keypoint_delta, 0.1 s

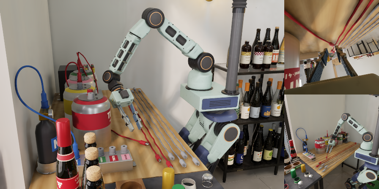R -31 485 1114, 42 62 -66, 84 0 54, 31. Base. Camera 551, 0 29 96, 100 0 0

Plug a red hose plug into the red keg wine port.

R502513497498500500498500500 B500500500
